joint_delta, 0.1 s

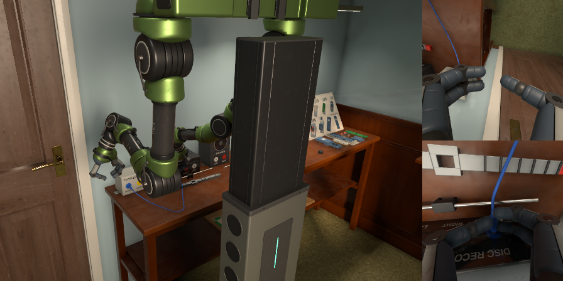R joints -14 27 47 -33 -79 -71, 604 -130 39, 5 13 -99, -9 99 13, 1, tips 0 -8 126, 12 10 130, -12 11 131. L joints -1 0 110 -35 -102 -94, 480 260 192, 14 -11 -98, -2 99 -11, 21, tips 0 19 130, 12 -18 130, -12 -19 131. Torso joints 789. Base. Camera -682 645 820, 74 -57 -37, -60 -80 2

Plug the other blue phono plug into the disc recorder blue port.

R500496512499505501499t500520483i500480487m500478486 L500502496500500500501t500500500i500499500m500499500 B500500500
